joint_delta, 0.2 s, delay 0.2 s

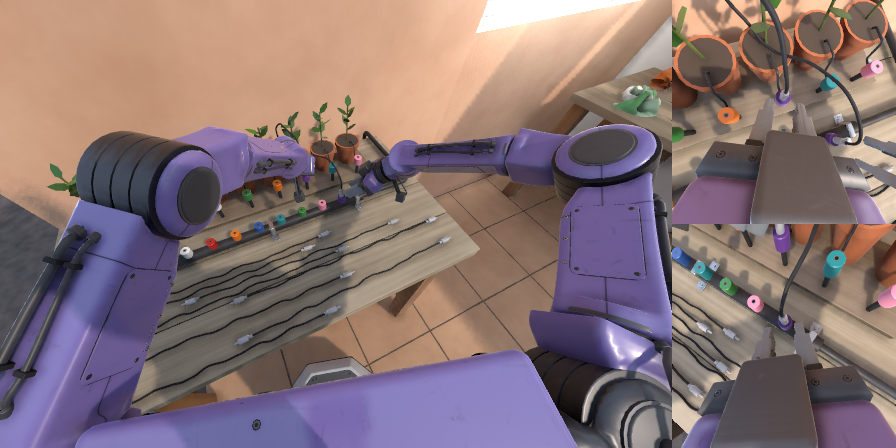R joints 111 35 41 85 -21 -28 -47, 630 -138 103, 34 55 -76, 85 -53 0, 30. L joints 122 -21 10 69 -23 -15 41, 703 6 134, 63 -13 -77, -20 -98 0, 30. Torso joints 771. Base. Camera 122 -11 656, 57 -9 -82, -15 -99 0

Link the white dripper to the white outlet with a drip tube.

R529516485523496491509500 L569520533584440508543500 B500500500
